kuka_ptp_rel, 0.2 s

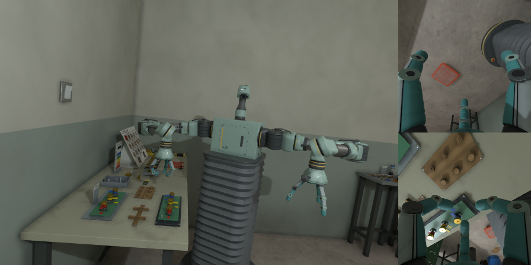R joints 77 63 -77 133 -133 117 69, 358 -282 115, 0 0 -100, -78 62 0, 45, tips 0 -31 132, 26 15 132, -26 16 132. L joints 74 90 -69 131 -125 114 -82, 301 422 151, 0 0 -100, 7 -100 0, 142, tips 0 82 147, 71 -41 147, -71 -41 147. Torso joints 343. Base. Camera 1314 367 488, -89 -43 -11, -44 89 11

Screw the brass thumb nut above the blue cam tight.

R: PTP_REL {A1 3.47, A2 7.27, A3 -1.14, A4 0.90, A5 2.63, A6 -0.35, A7 -20.04}
R: GRIP(45.2)
L: PTP_REL {A1 -0.01, A2 -0.09, A3 -0.01, A4 -0.10, A5 -0.04, A6 0.04, A7 -0.04}
